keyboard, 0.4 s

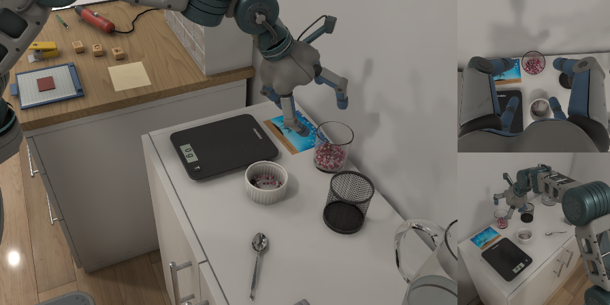R 167 519 706, 49 85 18, -32 37 -87, 104, tips 0 -61 157, 61 0 157, 0 61 157, -61 0 157. Camera 709, 1 68 73, 100 -1 0

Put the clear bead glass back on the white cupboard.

> a14 r9 s5 j1
